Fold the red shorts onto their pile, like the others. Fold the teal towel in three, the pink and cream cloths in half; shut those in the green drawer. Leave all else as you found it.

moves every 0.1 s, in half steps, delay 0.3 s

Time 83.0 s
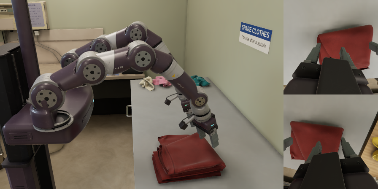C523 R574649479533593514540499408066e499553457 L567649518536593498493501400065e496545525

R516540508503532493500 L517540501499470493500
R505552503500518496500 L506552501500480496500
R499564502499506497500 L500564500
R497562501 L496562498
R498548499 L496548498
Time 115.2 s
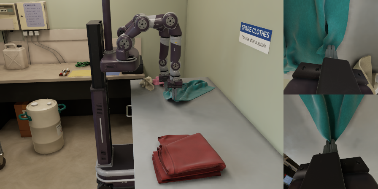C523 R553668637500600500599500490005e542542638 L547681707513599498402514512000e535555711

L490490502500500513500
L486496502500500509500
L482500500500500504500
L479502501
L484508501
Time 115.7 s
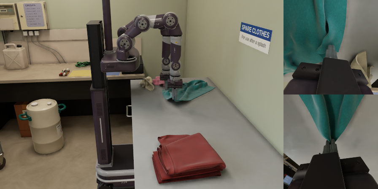C523 R553668637500600500599500490005e542541638 L546679708502600500401502512000e537553711

L488512501
L492514503
L495514502
hold
hold
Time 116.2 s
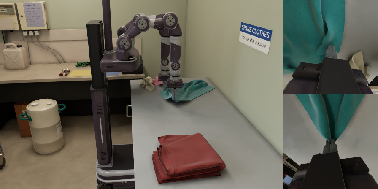C523 R553668637500600500599500490005e542541637 L543681708501600500401501512000e534555711

hold
L489512504
L483512503
L474512503
L468512503
L465512504
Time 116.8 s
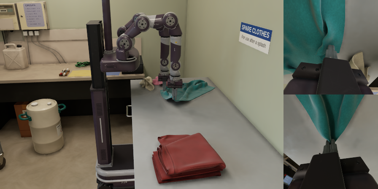C523 R553668637500600500599500490005e542542637 L542681707502600500401502512000e533555711

L463512504
L463512504
L465512504
L470512503
L476512504
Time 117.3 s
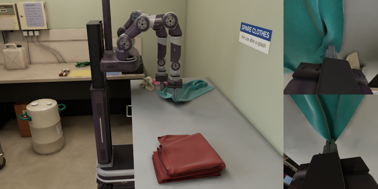C523 R553668637500600500599500490005e542542637 L535681707502600500401502512000e526555711

L482512505
hold
hold
L491506505
L493498506
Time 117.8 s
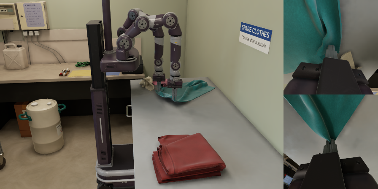C523 R553668637500600500599500490005e542542638 L532681707502600500401502512000e523555712

L498490504
L501480503500500500500
L504472502500500496500
L504472502500500491500
L502478501500500491500
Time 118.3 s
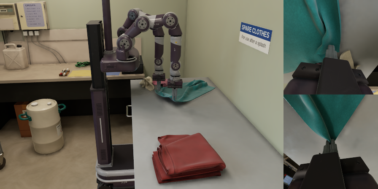C523 R553668637500600500599500490005e542541638 L532679708501600500401501512000e523552712

L502484501
L502490501499500497500
hold
hold
hold
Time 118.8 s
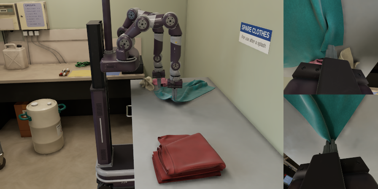C523 R553668637500600500599500490005e542541638 L533674708507600499401507512000e522547712

L497500501500500500540
hold
hold
hold
hold
hold
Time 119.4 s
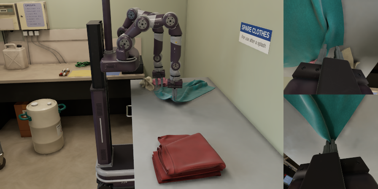C523 R553668637500600500599500490005e542541638 L533674708507600499401507512040e522547712

L488500497500496500500
L479500492501490498500
L470502488501484498500
L467504487501480498500
L471508486499478497500
L476510489498480499500
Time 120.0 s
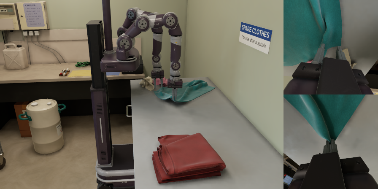C523 R553668637500600500599500490005e542541638 L529674706508600500400508505040e520548709

L483512494498482499500
L490516498500484500500
L496522500
L497526501500498500500
L497524501
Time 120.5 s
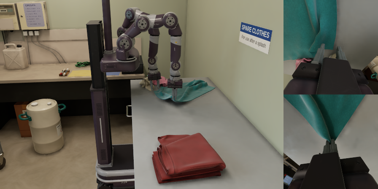C523 R553668637500600500599500490005e542541638 L524678703509600501401509487040e517551704

L497518501
hold
hold
hold
L497506501
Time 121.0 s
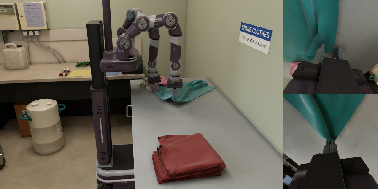C523 R553668637500600500599500490005e542541638 L524682703509600502401509486040e517556704

L499506502499500502492
L501506503
L504506502
L505504504502500501492
L507504503
L505504503500500500492
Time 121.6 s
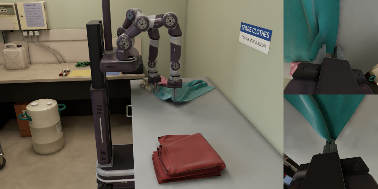C523 R553668637500600500599500490005e542542638 L525682703509600501401509486024e517556704

L505504503
L501504503500500500493
hold
L498506504499500502496
hold
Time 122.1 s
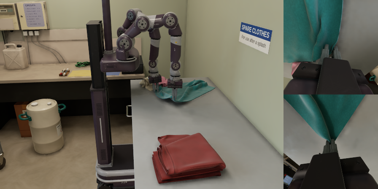C523 R553668637500600500599500490005e542542638 L526682703509600501401510486010e518556704

hold
L496506503502500501500
hold
hold
hold
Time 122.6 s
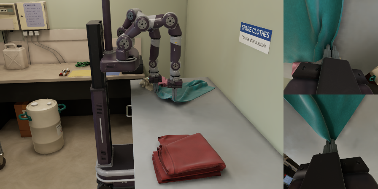C523 R553668637500600500599500490005e542542638 L526682703509600501401509486007e519556705

R497492501500496500500 L503490504498500504500
R496486500500490500500 L507472503498500508500
R496478498500486500500 L516450503499498511500
R497470496500484500500 L521432503499498513500
R496464494501484498500 L525426503498498508500
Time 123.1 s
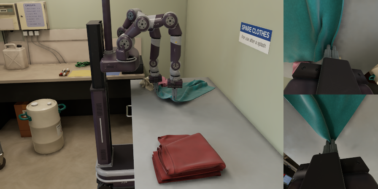C523 R553667636500600500600500494005e542540637 L527680704507600501401507485005e519553706

R499458493500486496500 L530428503497498501500
R502456492500488496500 L533432505
R502456492499488497500 L532434506499500497500
R503464493499490497500 L526448506
R502472496499494497500 L515466505499500497500
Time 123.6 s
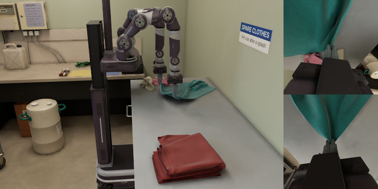C523 R553657635502600500600498507005e537531636 L535661704502600499401502484005e525535710

R499478497498496499500 L507476503
R501478498498496499500 L507476503501500498500
R501480498499496497500 L511476505
R501476498499496497500 L513470506501500498500
R503460499500496496500 L518452504500502496500
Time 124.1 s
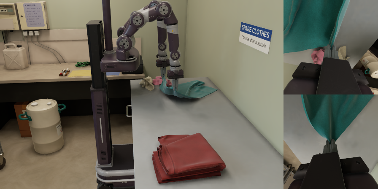C523 R554649633504600499599496513005e532525636 L541650705504600498401503484005e525525713

R506444501499498493500 L526434501499504493500
R509436500500502491500 L528426502498504490500
R511434501500504491500 L528426502498504490500
R513430500500504491500 L530426503497504492500
R513428500498504490500 L528426502497504492500
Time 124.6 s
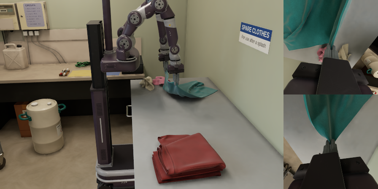C523 R556638633509600499599491514005e524516637 L546637706509600497401508486005e518515718

R515424501498504490500 L526424501498504490500
R517422501500504491500 L526424501498504490500
R518418500500504491500 L526424501498504490500
R518420500498504490500 L522428499497504492500
R515432501500502491500 L518440500497504492500
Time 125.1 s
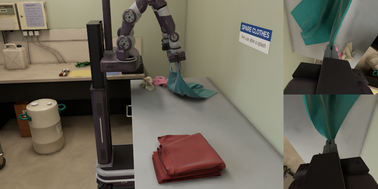C523 R560618632518598498598482510005e509505640 L554617706517598494402516489005e505505725

R511452501501502494500 L511458501
R507474499 L504478500499502497500
hold
hold
hold
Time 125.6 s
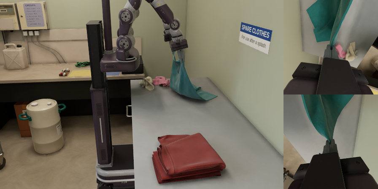C523 R564603632524597497597477508005e499500641 L558603706523597491403522492005e498500728

hold
hold
R496498503
hold
R498498504
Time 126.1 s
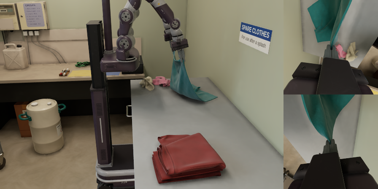C523 R564603632524597497597477508005e500500641 L558603706523597491403522492005e498500728

hold
R497498501
hold
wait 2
R497494501 L499496502
R500480500500500496500 L501482503499500497500
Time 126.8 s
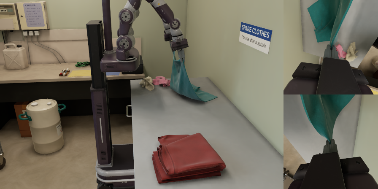C523 R564603632524597497597477508005e500500641 L558603706523597491403522492005e498500728

R503464499499500493500 L504464502499500493500
R503442499497502488500 L507442503496500489500
R505426498498502486500 L509426504495500487500
R507420499498502486500 L508418506496502485500
R508420497498502486500 L509420504496502485500
R508418497498500486500 L510420502496500485500
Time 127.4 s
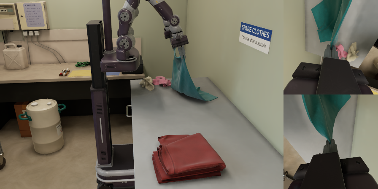C523 R565594632530595496595470507005e491497643 L560594706528595489404527492005e490497732

R505418498499500484500 L508420502498500486500
R503418499497502483500 L505418503496502485500
R502418501496502480500 L502418501494500484500
R502418501496500480500 L502418501493500481500
R500418500496500480500 L500418500493500481500
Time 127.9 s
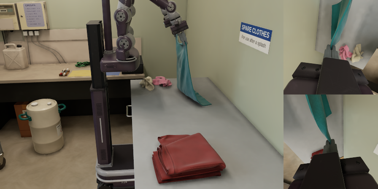C523 R567572631542590494590458507005e477495645 L563572707541590486409540491005e477494736

R500418500497500479500 L499418502493500481500
R497420501499500479500 L499420502493500481500
R497434501499500484500 L497434501494500484500
R499452502497500488500 L498452499496500489500
R500474500 L500474500498500495500
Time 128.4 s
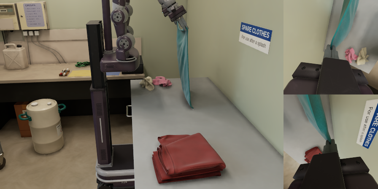C523 R567550631558581491581442508005e465495647 L563550707555581480417554489005e465494740

hold
hold
hold
hold
hold
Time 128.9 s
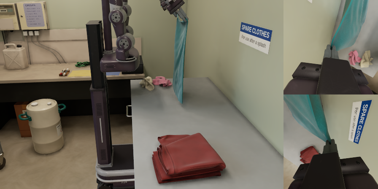C523 R567542631563577490577437509005e462495647 L563542707560577478420559487005e463494741

hold
R502500501
hold
R500498500
hold
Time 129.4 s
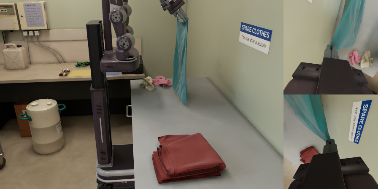C523 R567542631563577490577437509005e462495647 L563542707560577478420559487005e463494741

hold
hold
hold
hold
hold
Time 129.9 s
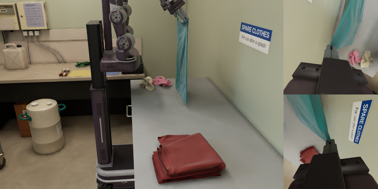C523 R567542631563577490577437509005e462495647 L563542707560577478420559487005e463494741

hold
hold
hold
hold
hold
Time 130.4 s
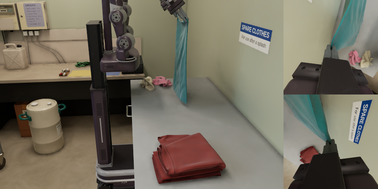C523 R567542631563577490577437509005e462495647 L563542707560577478420559487005e463494741

hold
hold
hold
hold
hold
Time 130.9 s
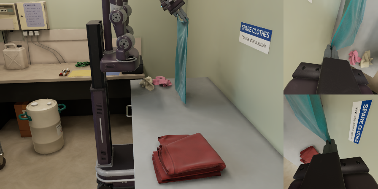C523 R567542631563577490577437509005e462495647 L563542707560577478420559487005e463494741

hold
hold
hold
hold
hold
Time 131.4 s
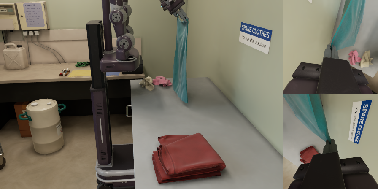C523 R567542631563577490577437509005e462495647 L563542707560577478420559487005e463494741

hold
hold
hold
hold
hold
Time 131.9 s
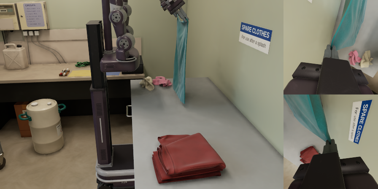C523 R567542631563577490577437509005e462495647 L563542707560577478420559487005e463494741

hold
hold
hold
hold
hold
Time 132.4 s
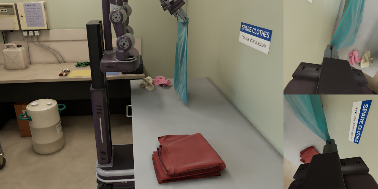C523 R567542631563577490577437509005e462495647 L563542707560577478420559487005e463494741

hold
hold
hold
hold
hold
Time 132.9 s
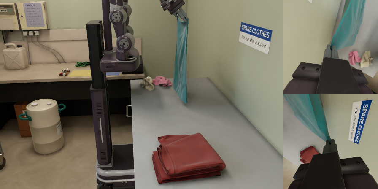C523 R567542631563577490577437509005e462495647 L563542707560577478420559487005e463494741

hold
hold
hold
hold
hold
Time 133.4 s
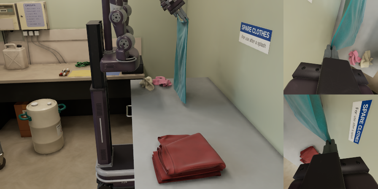C523 R567542631563577490577437509005e462495647 L563542707560577478420559487005e463494741

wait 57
B500499500
B497494500
L498498499 B491484500
B484473500
B479464499
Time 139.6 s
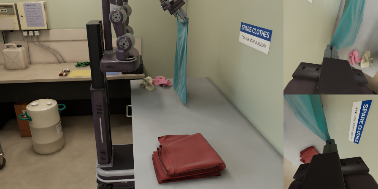C523 R567542631563577490577437509005e462495646 L563542707560577478420559487005e462494740

B475456499
B472449499
B469445499
B468443499
B469444499
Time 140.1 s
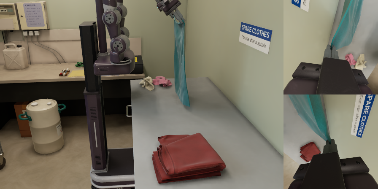C523 R556542609563577490577437509005e451495625 L552542685560577478420559487005e452494719

B470447499
B472452499
B476458500
B481466500
B487476500
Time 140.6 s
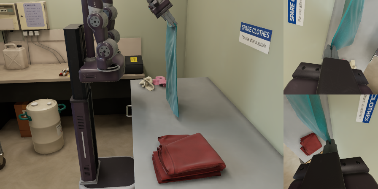C523 R541542578563577490577437508005e437495595 L538542653560577478420559488005e438494689

B493487500
hold
hold
hold
hold
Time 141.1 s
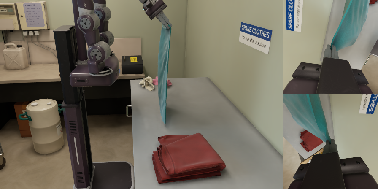C523 R536542566563577490577437508005e431495583 L532542642560577478420559488005e432494678

hold
hold
hold
hold
hold
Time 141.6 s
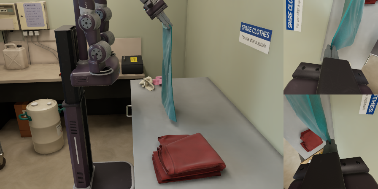C523 R536542567563577490577437508005e432495584 L532542643560577478420559488005e433494678

hold
hold
hold
hold
hold
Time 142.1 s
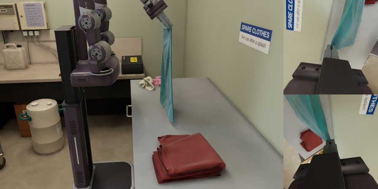C523 R536542567563577490577437508005e432495584 L532542643560577478420559488005e433494678

hold
hold
hold
hold
hold
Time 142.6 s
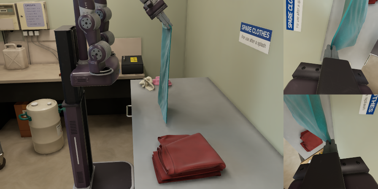C523 R536542567563577490577437508005e432495584 L532542643560577478420559488005e433494678

hold
hold
hold
hold
hold
